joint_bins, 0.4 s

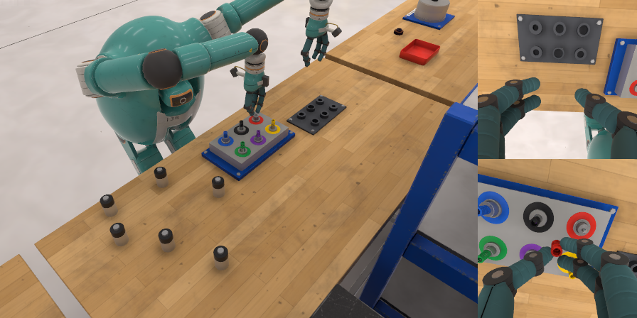R joints 137 27 -85 91 115 -82 -17, 393 109 987, -1 0 -100, -29 96 0, 5, tips 0 -13 145, 12 11 146, -12 7 146. L joints 131 101 -85 108 -67 104 -52, 419 374 1071, -1 0 -100, 3 -100 0, 40, tips 0 29 145, 12 -28 147, -12 -27 146. Torso joints 408. Base. Camera 1052 -603 1700, -52 50 -70, 71 71 -2

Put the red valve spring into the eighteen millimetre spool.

129 106 125 114 127 134 134 0 128 133 126 128 125 127 128 124 126 127 128 127 128 128 127 128 81 128 128 128 128 128 128 128 128 128 129 128 128 128
